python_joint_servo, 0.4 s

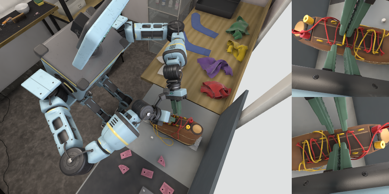R joints 121 30 -83 107 62 -64 -17, 592 -18 161, 53 42 -74, 81 0 59, 3. L joints 124 36 -88 108 67 -51 -20, 596 32 161, 50 -53 -69, -81 -1 -59, 17. Torso joints 307. Base. Camera 652 -301 876, -29 40 -87, 84 54 -4
right.servo_j([2.108, 0.529, -1.440, 1.871, 1.076, -1.115, -0.289])
right.gripper.move(0.003)
left.servo_j([2.162, 0.631, -1.539, 1.882, 1.174, -0.882, -0.353])
left.gripper.move(0.017)
torso.move(0.307)
base.move(0.000, 0.000, 0.000)

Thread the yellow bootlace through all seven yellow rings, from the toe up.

right.servo_j([2.172, 0.432, -1.487, 1.812, 1.046, -1.295, -0.217])
right.gripper.move(0.000)
left.servo_j([2.111, 0.658, -1.526, 1.834, 1.244, -0.769, -0.480])
